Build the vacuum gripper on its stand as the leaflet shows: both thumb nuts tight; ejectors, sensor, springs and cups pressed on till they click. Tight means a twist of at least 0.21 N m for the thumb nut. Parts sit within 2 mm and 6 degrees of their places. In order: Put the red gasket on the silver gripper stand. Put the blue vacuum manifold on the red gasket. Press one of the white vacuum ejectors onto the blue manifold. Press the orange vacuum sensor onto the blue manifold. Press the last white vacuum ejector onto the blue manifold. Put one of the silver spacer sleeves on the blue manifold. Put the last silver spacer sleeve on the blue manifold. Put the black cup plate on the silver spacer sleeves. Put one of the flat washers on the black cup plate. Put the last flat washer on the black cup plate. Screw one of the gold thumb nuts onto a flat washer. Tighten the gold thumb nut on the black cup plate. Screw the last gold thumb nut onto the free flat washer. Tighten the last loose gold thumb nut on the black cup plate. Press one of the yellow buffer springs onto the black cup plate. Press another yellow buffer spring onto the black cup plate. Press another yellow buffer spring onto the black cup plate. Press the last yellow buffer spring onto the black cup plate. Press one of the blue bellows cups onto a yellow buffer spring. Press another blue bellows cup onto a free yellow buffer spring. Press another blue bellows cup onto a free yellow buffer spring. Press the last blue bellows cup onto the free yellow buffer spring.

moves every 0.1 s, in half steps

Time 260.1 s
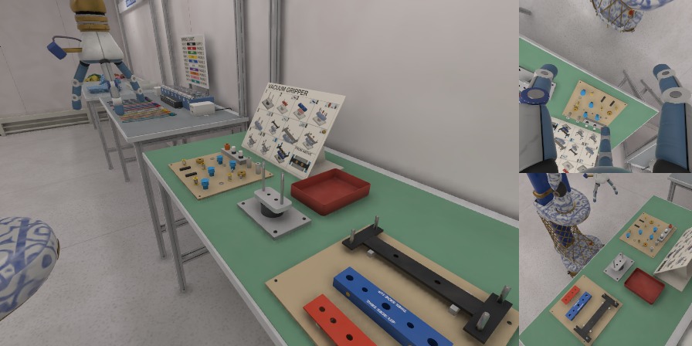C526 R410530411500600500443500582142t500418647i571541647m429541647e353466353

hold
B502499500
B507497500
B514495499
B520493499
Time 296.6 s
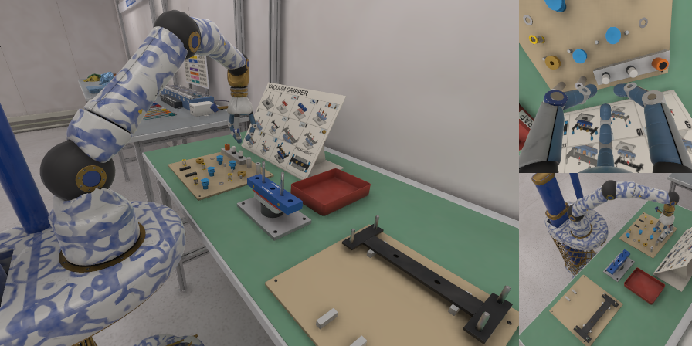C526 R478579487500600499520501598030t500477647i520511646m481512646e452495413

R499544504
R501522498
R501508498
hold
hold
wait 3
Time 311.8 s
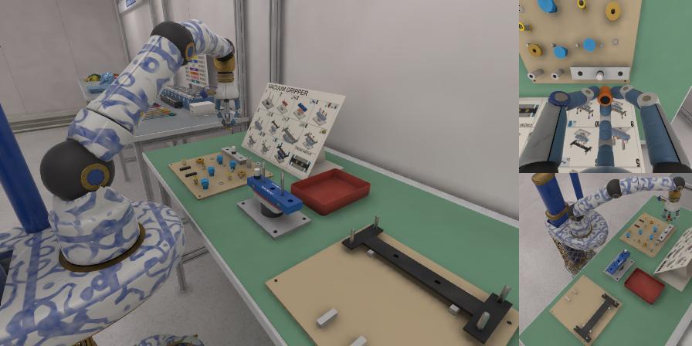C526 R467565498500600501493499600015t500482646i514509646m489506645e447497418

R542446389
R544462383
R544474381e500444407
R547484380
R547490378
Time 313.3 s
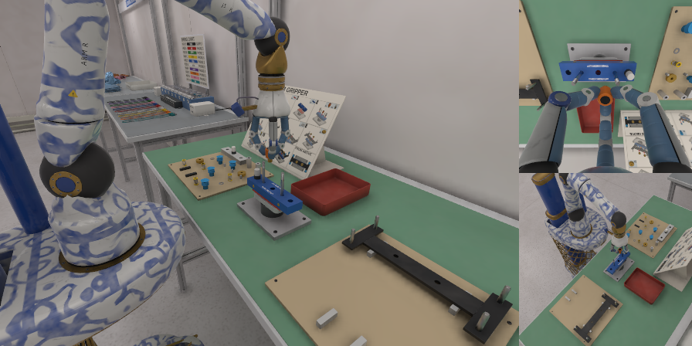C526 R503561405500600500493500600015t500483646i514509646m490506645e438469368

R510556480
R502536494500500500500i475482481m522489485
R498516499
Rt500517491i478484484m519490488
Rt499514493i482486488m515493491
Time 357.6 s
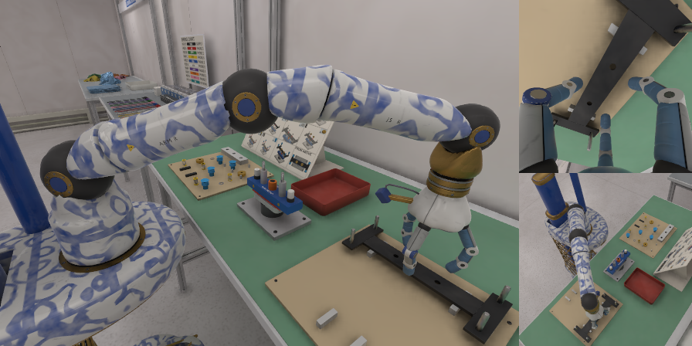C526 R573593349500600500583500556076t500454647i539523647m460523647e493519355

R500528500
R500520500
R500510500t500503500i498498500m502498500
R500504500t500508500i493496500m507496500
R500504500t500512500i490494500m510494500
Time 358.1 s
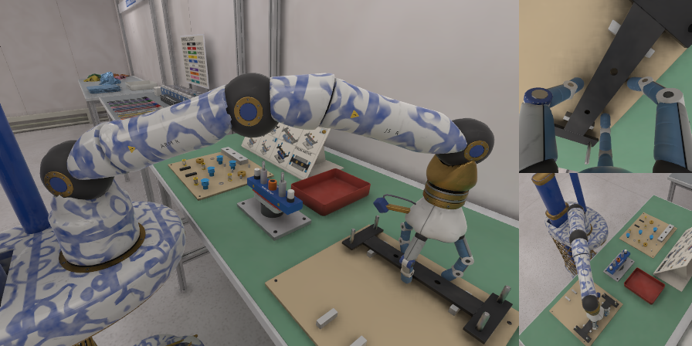C526 R573597349500600500583500556070t500458647i537521647m462522647e493521355

Rt500512500i489494500m511494500
Rt500501500i496498500m504498500
Rt500501499i498499499m502499499
Rt500505498i495496497m505496497
Rt500508498i492495497m508495497
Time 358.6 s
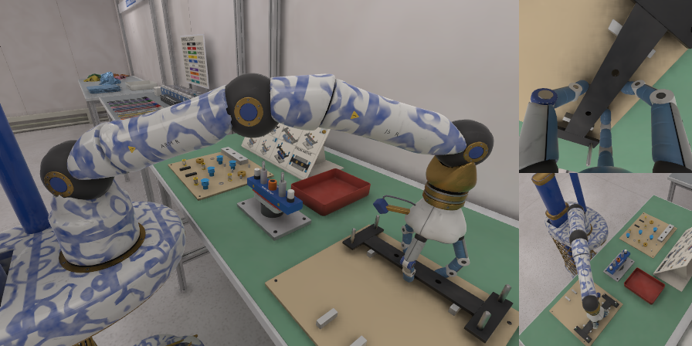C526 R573598349500600500583500556051t500464646i528517646m472517645e493521355

hold
Rt500511497i493494498m507494498
Rt500512497
R500496500i496493498
R500488500t500511498m503494499
R500476500
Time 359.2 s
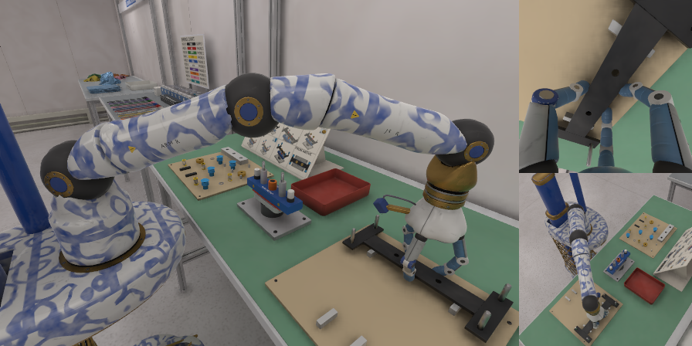C526 R574597349500600500583500556046t500465647i524516645m476517645e493521355

R498454501t500511497m503492498
R493430504
R484410512i494494498m506494498
R472398521
R455402536
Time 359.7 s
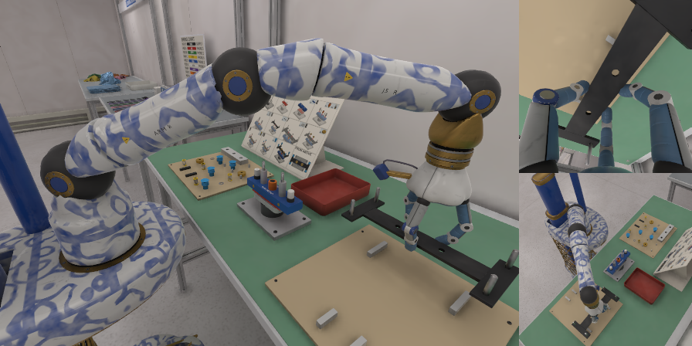C526 R570578351501600500583500556045t500465647i523517645m477517645e489510357

R441412549
R428430561
R417448569
R410464573i497493498m503493498e422424521
R410478575e424436519
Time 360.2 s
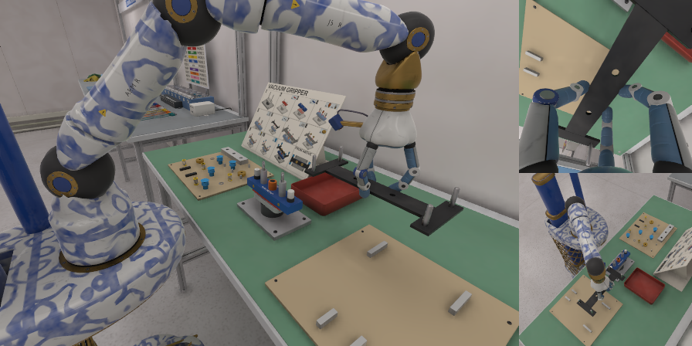C526 R550561368501600500583499556044t500465647i522517645m477517645e469486364

R410488575
R409494577501502502500
R407498577
R407498577
R409498577
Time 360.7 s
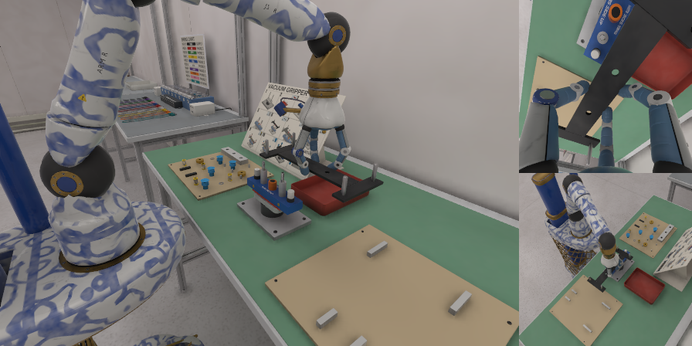C526 R525560388501600500583499555044t500465647i522516645m478516645e449473368

R412500574
R425504563i498492498
R441506550
R462512533
R481514516m502492498
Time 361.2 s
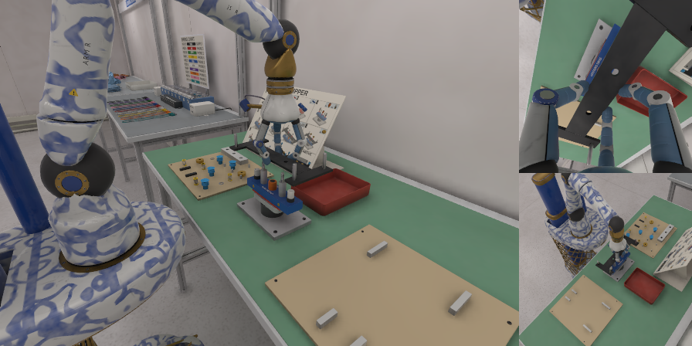C526 R507562403501600500583499555044t500465647i523516645m478516645e438469370

R495508505
R498502501
hold
hold
Rt500511497i496495498m504495498
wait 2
R501500498
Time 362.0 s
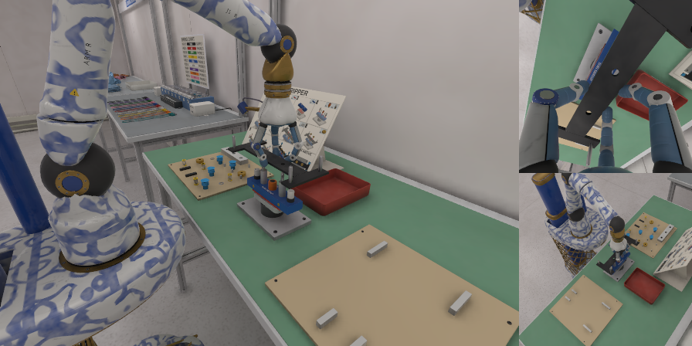C526 R506563404500600500583500555044t500465647i522516645m478516645e438469370

R501504498498498501500
R501508496497498503500
R501508498
R499508498
R498508499
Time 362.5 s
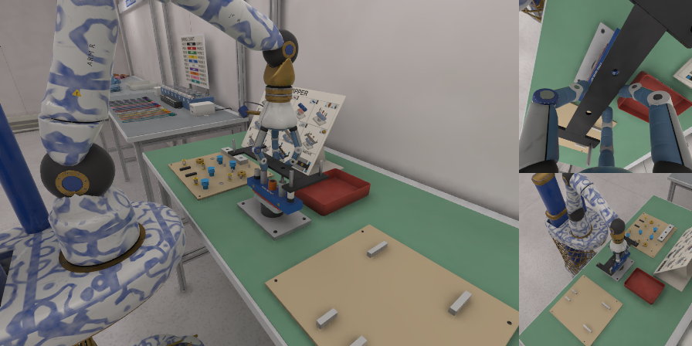C526 R506566403499600499583502556044t500465647i522516645m478516645e440470371

R500508500
R500508500
R500508500
R500508500
R500508500
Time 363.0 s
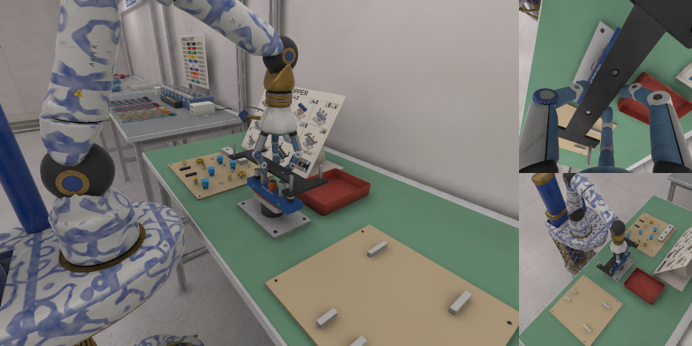C526 R506568403499600499583502556044t500465647i522516645m478516645e441470371

R500508500
R500508500
R500508500
R500508500
R500508500
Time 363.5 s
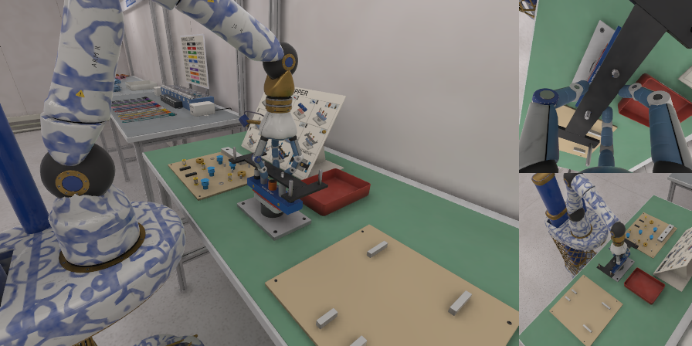C526 R506571403499600499583502556044t500465647i522516645m478516645e442471372

R500508500
R500510500
R500508500
R500496500
hold
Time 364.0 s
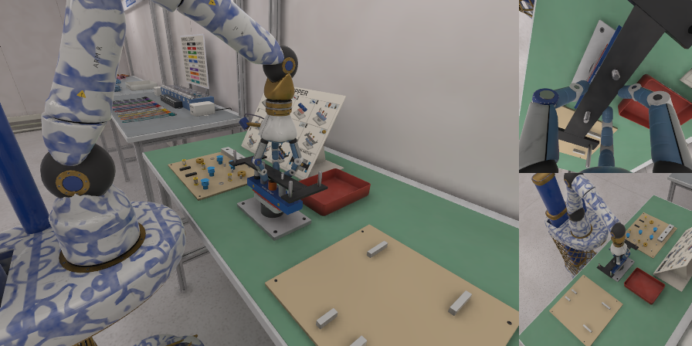C526 R506572403499600499583502556043t500465647i521516644m479516644e443471372

hold
hold
hold
hold
Ri498493499m502494499
hold
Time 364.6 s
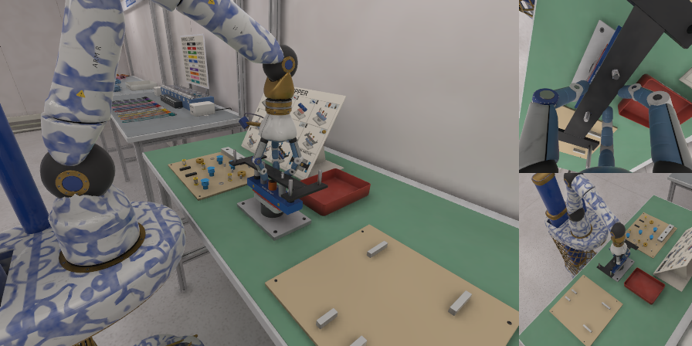C526 R506572403499600499583502556043t500465647i521516645m479516645e442471372

R498498499
R498500499
R500502500
R500504500
R500504500
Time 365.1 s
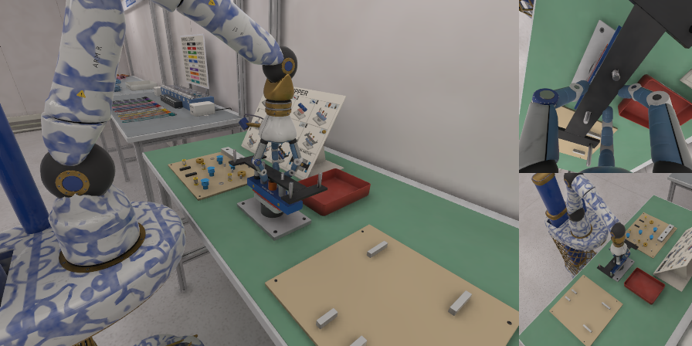C526 R506573403499600499583502556043t500465647i521516645m479516645e443471372

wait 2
R501502498t500510497i499495499m501495499
Rt500500501i507501503m493501503
Rt500480505i525511507m475511507
R500500500t500464502i538518505m462518505
Rt500459498i541521498m459521498
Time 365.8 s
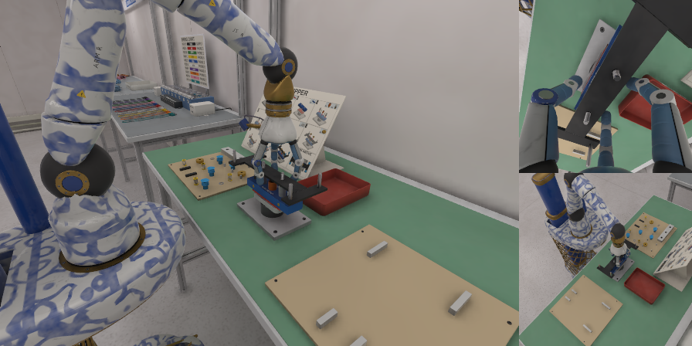C526 R506573403499600499583502556089t500445651i544526652m456526652e443471372

Rm473515495
Rt500488497i514508496
Rt500496498
Rm498501499
R500496500t500508500i497498500m502498500
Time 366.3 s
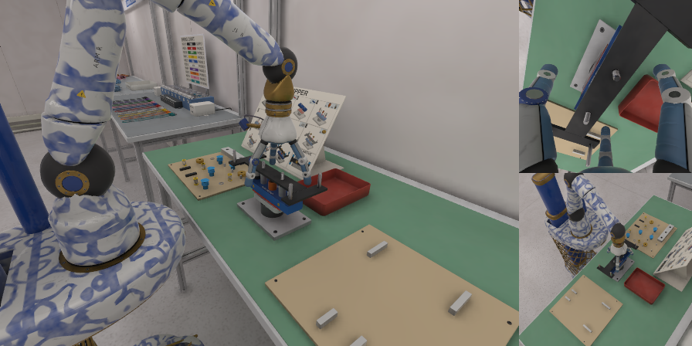C526 R506573403499600499583502556142t500418647i571541647m430541647e443471372

R498486501500498500500t500515500i492495500m508495500
R497472505500496500500t500512500i491495500m510494500
R490450514500492500500t500507499i491495499m509495499
R481436532500486500500t500504499i491495499m508495499
R464432557500482500500t500504500i491495500m509495500
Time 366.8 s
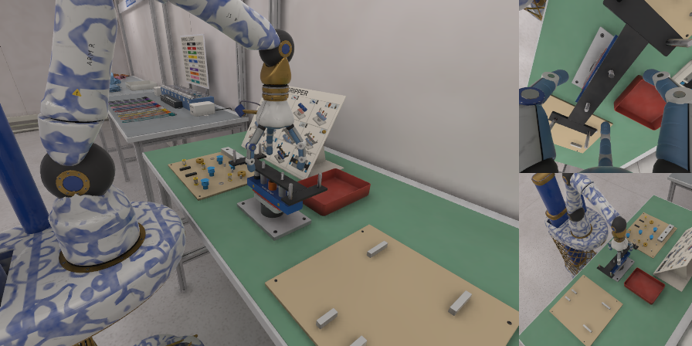C526 R504563407499600499579501561116t500434646i557533647m443533647e438470371

R452438578500482500500t500505500i490494500m510494500
R444452593499480502500t500506500i490494500m510494500
R440470600501480502500t500507500i490494500m510495500
R439482604502480501500t500508500i490494500m510494500
R437488603500480500500t500508500i490494496m510494496
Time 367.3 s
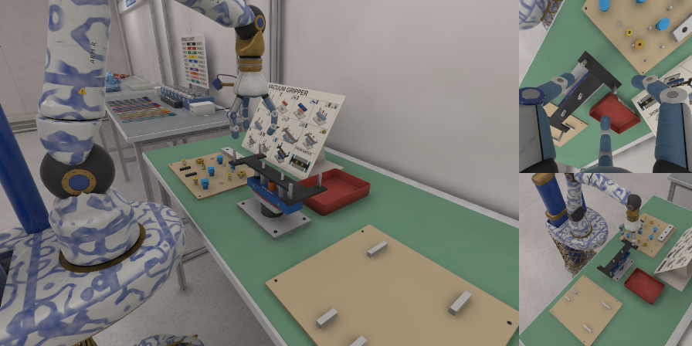C526 R488552431499600499566501575087t500444646i542524647m458525647e434469375

R437492603502480501500t500508500i490494492m510494492
R437498603502480501500t500508500i490494488m510494488
R437502603502480501500t500510496i490494490m510494490
R437508605502480501500t500512492i490495494m510495494
R437516603502480501500t500512489i491495498m509495498
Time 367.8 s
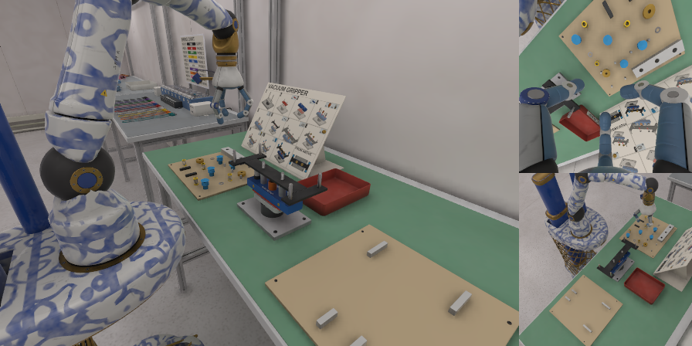C526 R471551460499600499551501586050t500460642i526515634m474515634e437473388

R440524600502480501500t500512490i491495499m509495499
R441534598502478499500t500509494i495497499m505497499
R444548595502478499500t500507498i495497500m505497500
R448566586502480501500t500505500i497498500
R457582575502480501500t500505500
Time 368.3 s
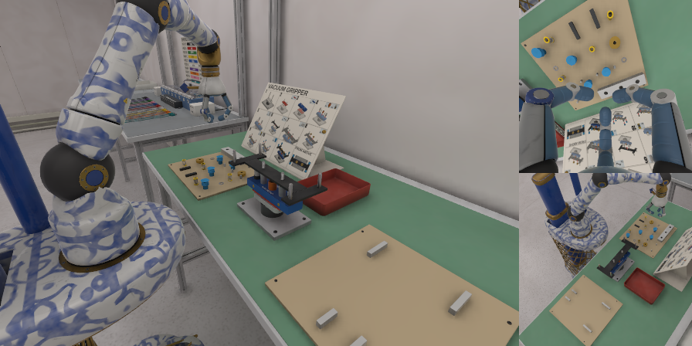C526 R454563485500600498533502594026t500474633i516509633m484509633e440484408

R468596560504480499500t500505500
R477602541504482499500t500506500
R487594524502486499500t500501499i499499499m502499499
R495578511502492501500t500502498i496498497m504498497
R499554502t500500499i499500500m500500499
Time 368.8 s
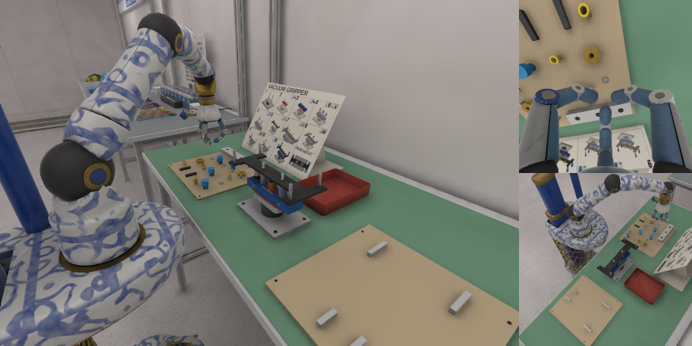C526 R448587496500600499520501598019t500480632i514508632m486508632e441496420

R502530499t500503499i498499499m502499499
R500512500t500504499i496498498m504498498
R500504500t500505498i494497497m506497497
Rt500500502i503502502m497502502
hold
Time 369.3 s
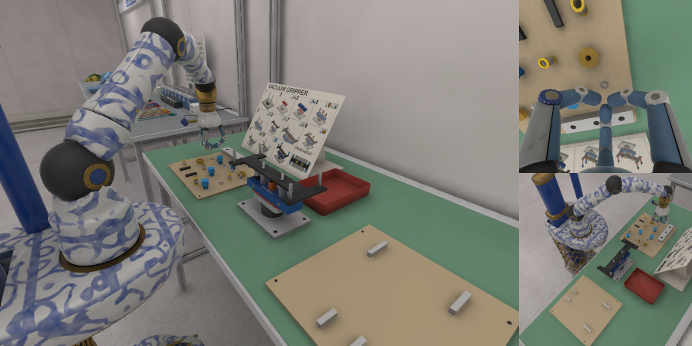C526 R448592496500600500520500598010t500484631i510506630m490506630e442497421

Rt500498502
Ri502501501
hold
hold
R500504500t500497500i503501500m497501500
R500510500
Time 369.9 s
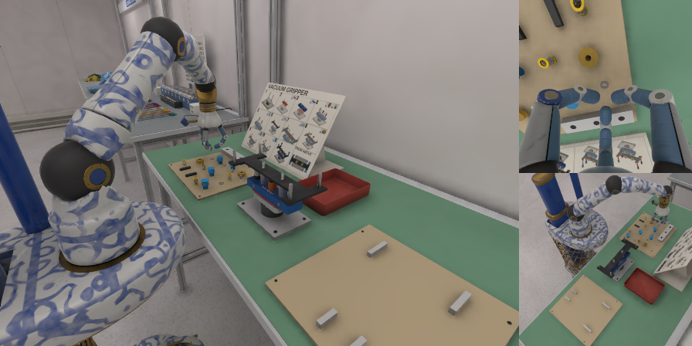C526 R448592496500600500520500598020t500482633i515509632m485509633e442497421

R501518498t500498500i502501500m498501500
R501526498
R500532500
R498534499
R499528498
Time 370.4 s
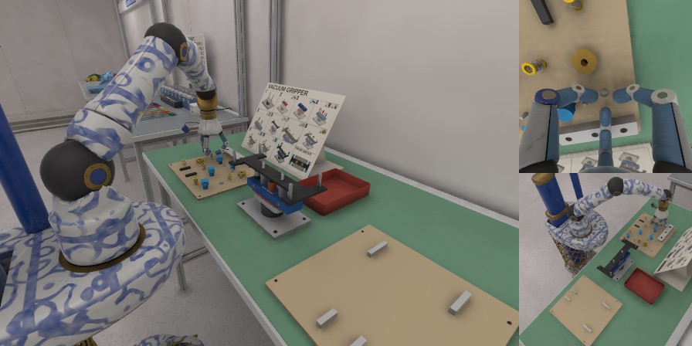C526 R448599496499600500520500598024t500480633i517510633m483510633e443500423

R501520498
R502512501
R502506501
R500502500
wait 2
Rt500505500i496498500m504498500
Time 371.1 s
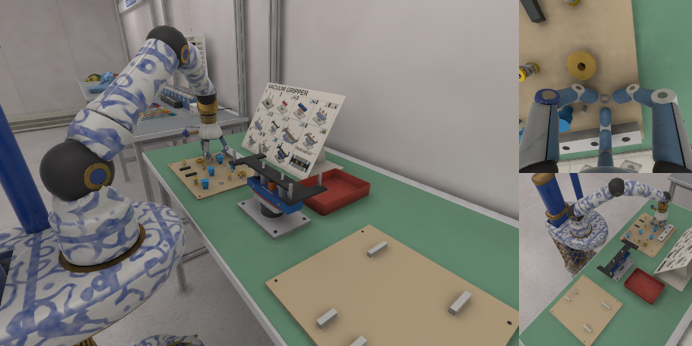C526 R448602496500600500520500598024t500480633i517510632m483510632e443501424

hold
Rt500505500i496498500m504498500
Rt500504500i496498500m504498500
Rt500504500i496498500m504498500
Rt500504500i496498500m504498500
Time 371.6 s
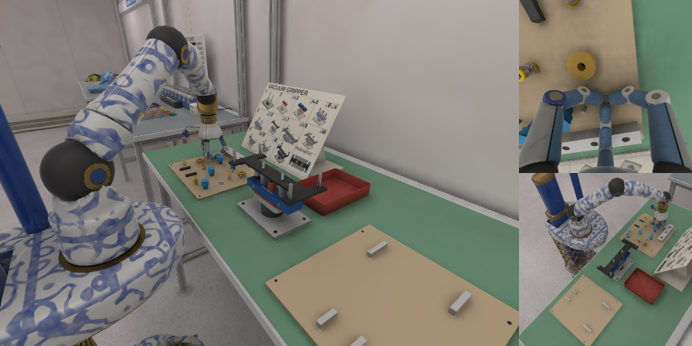C526 R448602496500600500520500598010t500488632i511507632m488507632e443501424

Rt500504500i496498500m504498500
Rt500501499i498499499m502499499
Rt500502497i496497496m504497496
hold
hold
hold
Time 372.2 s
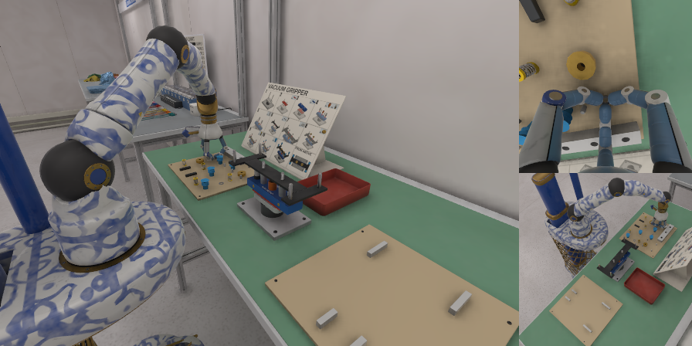C526 R448602496500600500520500598010t500487632i511506632m488506632e443501424

R501494498
R501482498
R501460498501498498500
R503440495500494500500
R510418484500490500500
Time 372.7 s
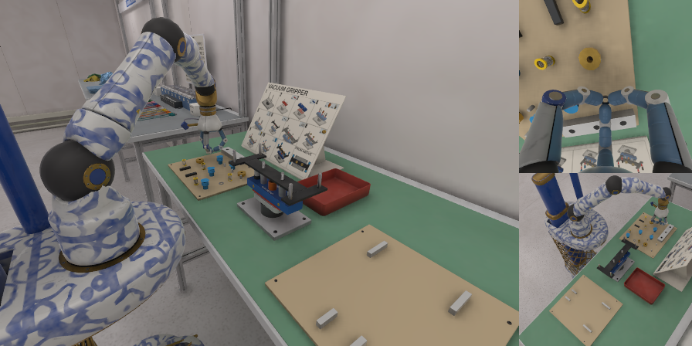C526 R448592495500600500516500599010t500487632i511506632m488506632e442497421

R518400470500488500500
R528396450498486499500
R539406432498484501500
R547422417498482501500
R556438405498484501500
